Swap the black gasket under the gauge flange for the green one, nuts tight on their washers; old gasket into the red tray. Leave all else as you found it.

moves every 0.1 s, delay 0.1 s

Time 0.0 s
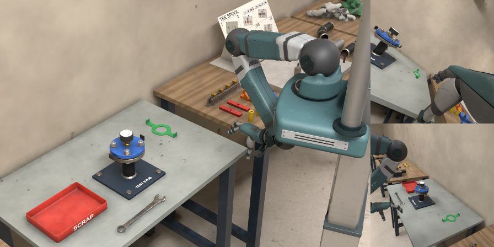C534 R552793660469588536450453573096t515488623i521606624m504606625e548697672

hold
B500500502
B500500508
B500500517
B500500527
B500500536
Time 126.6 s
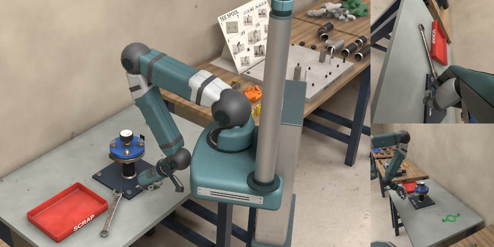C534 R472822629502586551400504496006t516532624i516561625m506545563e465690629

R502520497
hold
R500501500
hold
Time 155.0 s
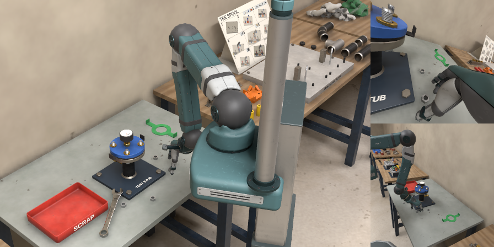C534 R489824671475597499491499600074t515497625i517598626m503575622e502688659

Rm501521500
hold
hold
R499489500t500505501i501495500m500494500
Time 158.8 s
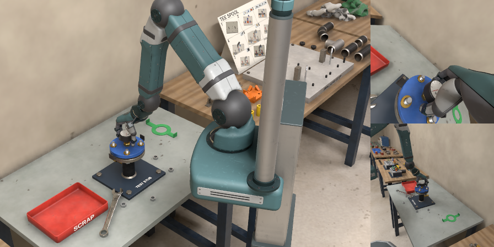C534 R449789662500600500428500570045t515516624i521575625m504577625e489652628

Rt500504500i500495500m500495500
Rt500504500i501500500m500495500
Rt500504500i500501500m500495500
R500500499t500504500m500495500
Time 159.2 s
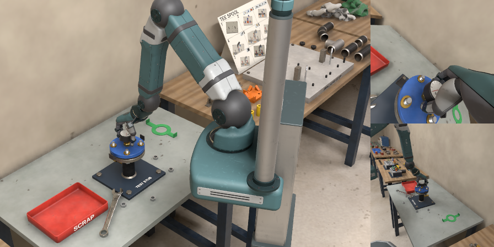C534 R449789662500600500428500570036t515520624i521573625m504570625e489652628

Rt500499500m500495500
Rm500495500
Rt500501500i500499500m500500499
Rt501511498i500494499m500498499
Rt501518496i500489498m500496498
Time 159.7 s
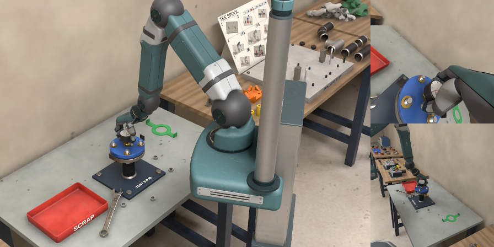C534 R449790662500600500428500570034t515520624i521573625m504565625e489652628

R500497500t501515497i500491498m500496499
R500491500t501515497i500491498m500495498
R499484500t501516496i499490498
R499476500500500500500t501519495i499488497m500494498
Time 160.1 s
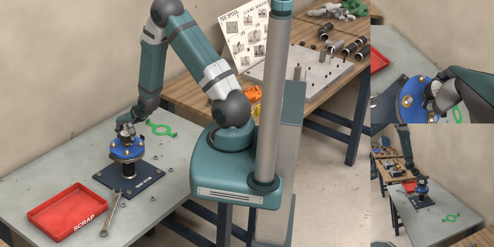C534 R449789662501600500428501570028t516524624i521571625m504565625e489652628

R497470502t501521494i499487497
R493463506
R482466515500499500500m501494498
R467474528t502522494m501495498
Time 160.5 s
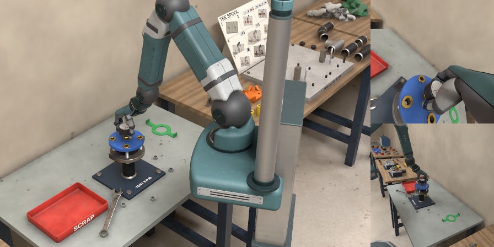C534 R448781662501600499428502570027t515525624i521570625m504564625e493645624

R458486536
R453491540
R455499538
R459509535501499501500
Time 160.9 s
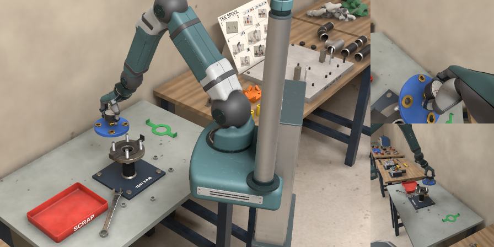C534 R432775676502600498428502569027t516525624i521570625m504565625e491648625

R466524530
R475538522
R485549513
R492554507
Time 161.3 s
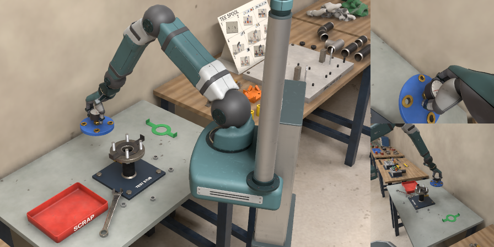C534 R418785688502600498427503568027t516526624i521571625m504565625e482664633

R496554505
R497553504
R498545503
R499536501
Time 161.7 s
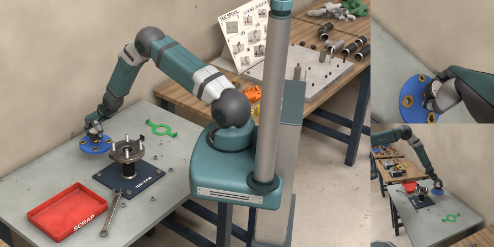C534 R415809691502600499427502568027t516525624i521570625m504565625e475684640

R500524500
R501513500
R501504500
hold
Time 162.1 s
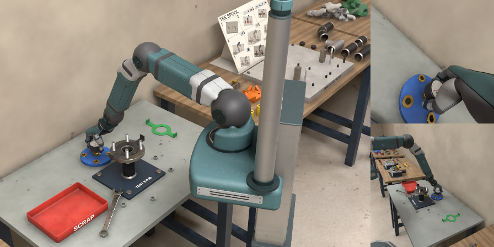C534 R415823691501600499427502568027t516525624i521571625m504565625e473696641

hold
R500495500
hold
hold
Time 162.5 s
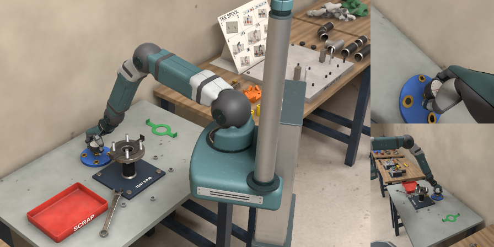C534 R415823691501600499427501568027t516526624i521571625m504565625e473696641

hold
R500500499t501517495i499489497m500495498
Rt500507498i500495499m500498499
Rt500499500i500501500m500501500
Rt500497500i500503500m500503500
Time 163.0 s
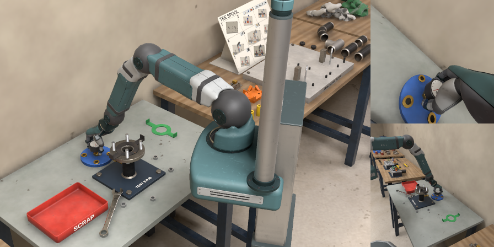C534 R415823692501600500427501568027t516526624i521571625m504565624e473697641

Rt500496500i500505500m500505500
Rt500486500i500515500m500515500
Rt500481500i500520500m500524500
Rt500486500i500513500m500520500
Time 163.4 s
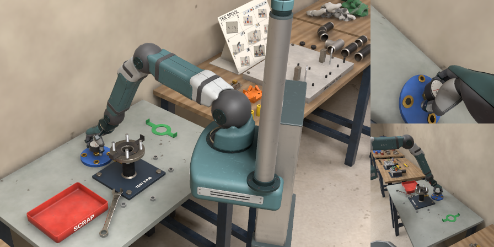C534 R415823691501600499427501568039t516520624i522577625m504571624e473696641

Ri500503500m500509500
Ri500497500
R500499500t499500500
R500495500m500499500
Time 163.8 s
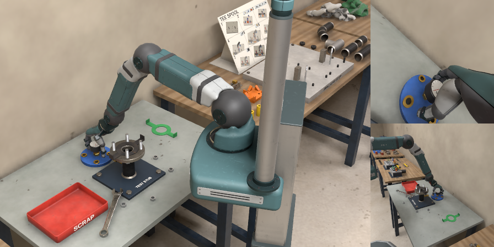C534 R415823691501600499427501568067t516506624i522589625m504589625e473696641

R501488500
R501478499
R502470499
R503471499
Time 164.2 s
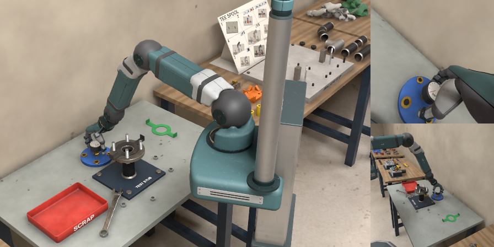C534 R415818691501600499427501568066t515506624i522588625m504588625e474692641

R506477498500500499500
R505488498
hold
hold
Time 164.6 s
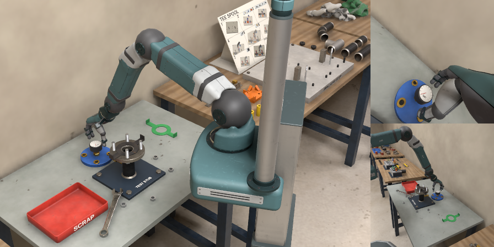C534 R417809691501600500427501568066t515506624i522588625m504588625e475683640

hold
R500499500m500499501
Rt500499501i499501501m500496500
Rt500494501i497507501m500483493
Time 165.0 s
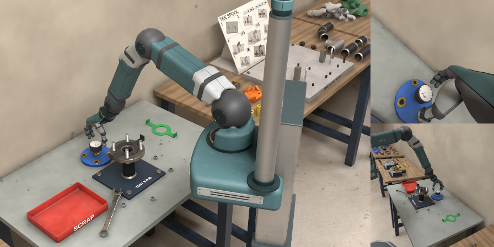C534 R417809691502600499427502568066t515506624i522588625m504588625e475683640

Rt500487500i495513500m501462473
Rt500484498i495514498m502461457
Rt500487498i496511498m501476460
Rm500493476
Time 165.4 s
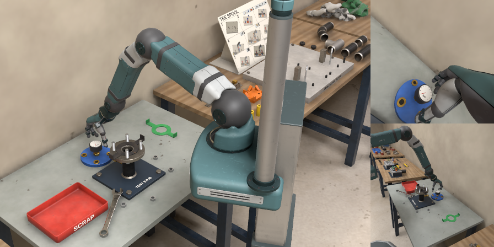C534 R417809691502600499427502568066t515495624i518600625m505552601e475683640

Rm501497493
Rm501498495
hold
Rt500503501i500494502
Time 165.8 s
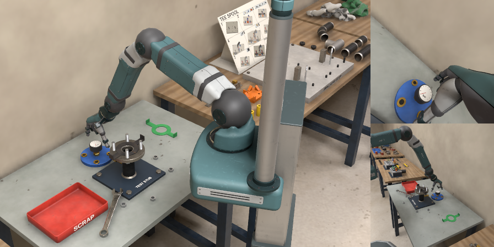C534 R417809691502600499427502568072t515488623i515606624m506543578e475683640

R503495499t500512502i500483502
R506488498501499500500
R511478497t500513501i500488500
R516470495501499499500t500509499i500491499
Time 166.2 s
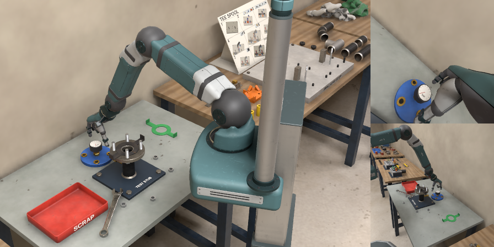C534 R418807690502600500427501568055t515497625i515591626m507543574e476681639

R520464494501499499500t500509500i500490500
R522462493502499499500t500509500i500488500
R526464492502499498500t500511500i500489500
R530468491502498498500t500509500i500495500
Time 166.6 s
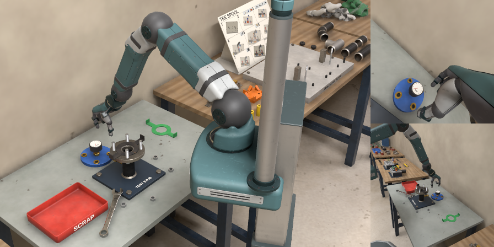C534 R425793688502600502426500567039t515508625i515580626m507543574e482666636

R535477490502499497500t500509500i500496500
R539487489503499497500t500498500i500497500
R542497488503499497500t501505499i501489498m500500499
R543505488503499497500t500501500i500499500m500501500
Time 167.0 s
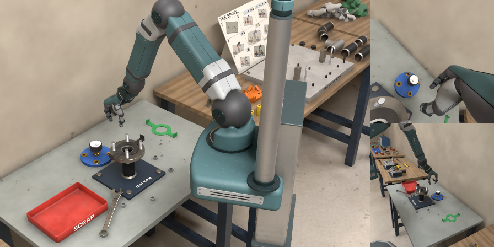C534 R439783684505600506425500566026t515517625i515573626m507543574e490654632

R541510489503499497500t501511498i501492498m500500499
R538513490503500497500t500502500i500505501m500500501
R530512492502500498500t500502500
R522510494501500498500
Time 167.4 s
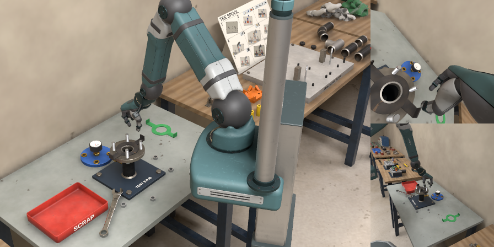C534 R455786679509599511424499565017t516523624i516566624m507543573e495651633

R513506497i499502500
hold
hold
R500500500500500500500
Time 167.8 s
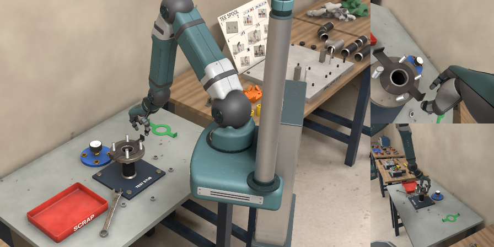C534 R462789677511599512424500565021t515521624i515572625m507543574e496652635

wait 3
R500506500
R500512500
R500516500
R500515500
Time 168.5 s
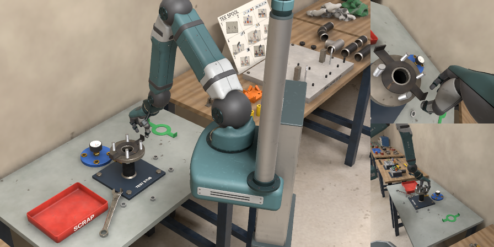C534 R462792677511599512424500565021t515521624i515572625m507543574e495654636

R500509500
hold
hold
Rt500505500i500495500
hold
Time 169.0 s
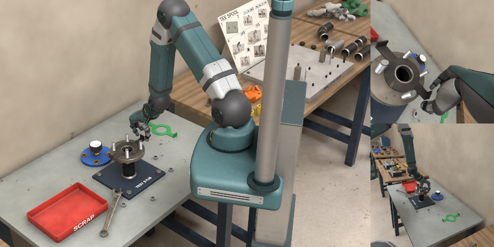C534 R462795677511599512424500565021t515521624i515572625m507543574e493657638

Rt500505500
Rt500504500i500495500
Rt499504500i500495500
Rt499504500i500495500
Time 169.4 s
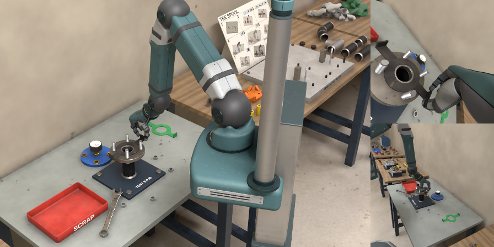C534 R462795677511599512424500565012t516527624i515566625m507543574e493657638

Rt500504500i501495500
Rt500502499i500497499
Rt501509497i501491497m500500498
Rt501515495i502485494m500500497
R500499500t502518494i503483494
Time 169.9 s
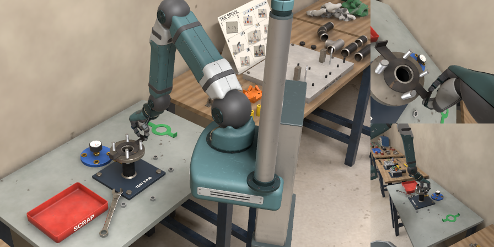C534 R462795677511599512424500565008t515529624i515563625m507543574e493657638

R499491499m500500497
R498482498m500500497
R498473497500499500500m500500497
R498468497m500500497
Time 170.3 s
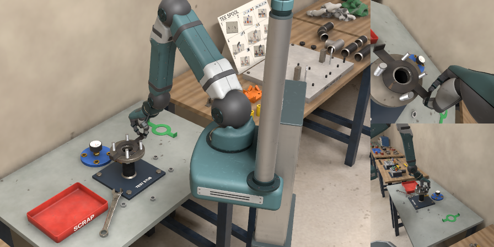C534 R461792677510599512424500565007t515531624i516562625m507543570e494654636

R496463496500499500500
R492463492500498500500m500500497
R479483478499495501500
R464508463497492502500m500500497
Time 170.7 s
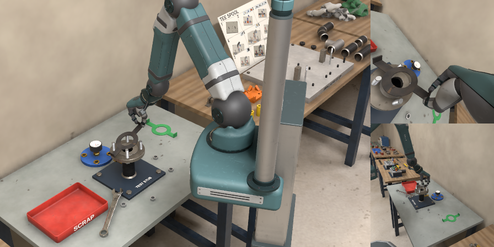C534 R460778675510599513423500563007t515531624i516562625m507543567e500644627

R455524454496490502500
R452527452496490502500
R452527451497489503500m500501498
R452527450496490503500
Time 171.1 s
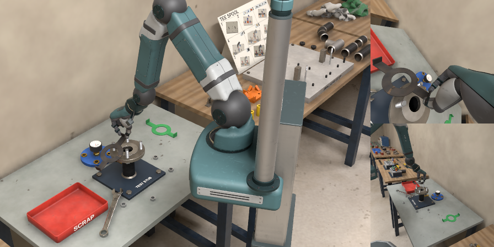C534 R443784659506599509415500553007t515531624i516562625m507543565e489648623

R450527450496490502500
R451527450496490502500
R454526451496491502500
R458523455496493502500
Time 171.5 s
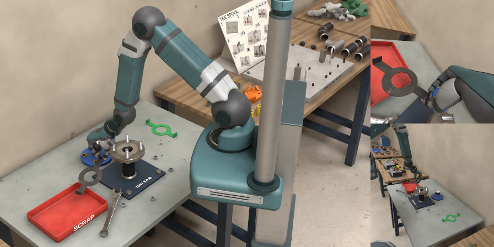C534 R424795640503600505409500541007t515531624i516562625m507544563e474658616

R466518465497495502500
R476512475498496501500
R488506486499498501500
R496502494
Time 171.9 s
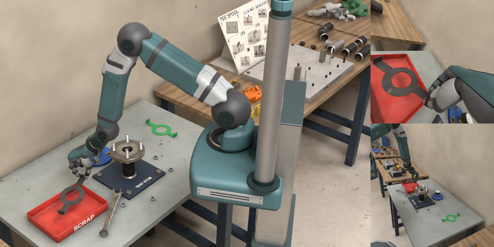C534 R410802626501600501406501533007t515531624i516562625m507544563e465666609

hold
hold
hold
R500509499
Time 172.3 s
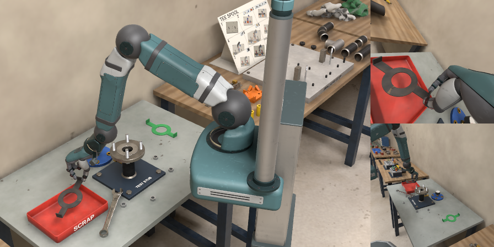C534 R409803624500600501405500532007t515531624i516562625m507544563e464667609

R500518500
R499530500
R499536500
R500537500
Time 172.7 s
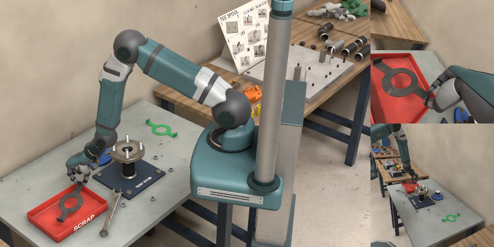C534 R409809624500600501405500532007t515531624i516562625m507544563e462673610

R500533500
R500528500
R500521500
R501511500
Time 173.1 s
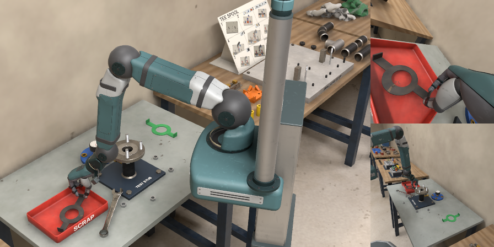C534 R409823624500600501405500532007t515531624i516562625m507544563e457685611

R501504500
hold
hold
Rt502512497i502487496
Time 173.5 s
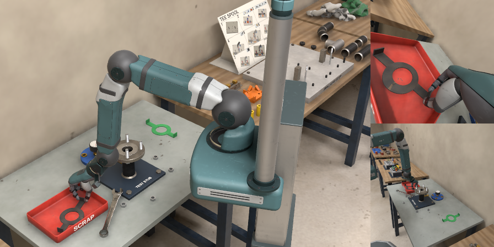C534 R409827624500600501405500532007t515531624i516562625m507544563e456688611

Rt501504499i501496499
Rt500499500i500501500
Rt500497500i500503500
Rt500495500i500505500
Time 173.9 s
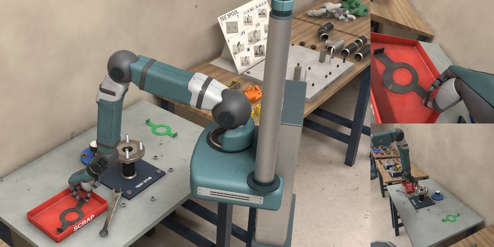C534 R409826624500600501405500532010t516529624i516563625m507544563e456688611

Rt500493500i500507500m500499505
Rt500495500m500500506
Rm499501507
R500498500m499500506
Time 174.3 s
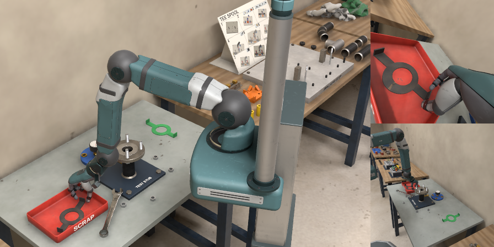C534 R409826624500600501405500532019t515523624i516570625m507544568e456688611

R500490500m499499505
R501479501m500500502
R507466509501501500500m500500502
R516457520502502500500
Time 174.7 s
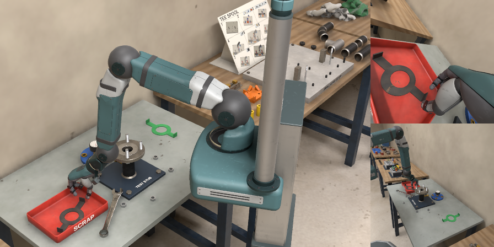C534 R410821625500600501405500533020t515523624i516571625m506544573e457684611

R525454532504503499500
R531454539505504499500m500500501
R534456543505505499500
R535457545505505499500
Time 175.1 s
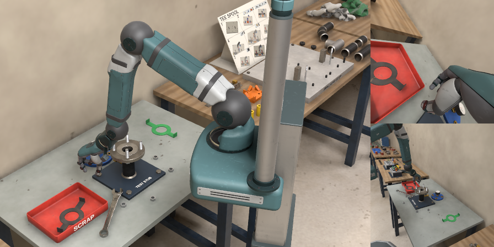C534 R420802638501600507407498537020t515522624i516571625m506544574e467667616

R537461547506506498500
R539467550506506498500
R541476554506507497500
R543485556507507497500
